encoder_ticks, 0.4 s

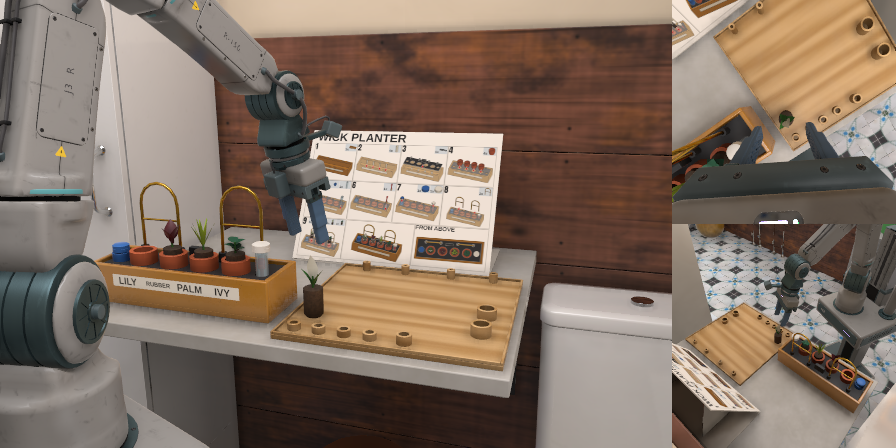R joints -33 11 -26 116 2 41 14, 517 60 155, 23 -3 -97, -14 -99 0, 61. Torso joints 491. Camera -190 -641 427, 72 65 -25, 67 -75 -2
1672,2178,1747,3365,2073,2514,2207,61,491

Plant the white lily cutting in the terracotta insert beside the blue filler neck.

1648,2197,1713,3379,2098,2485,2182,61,492
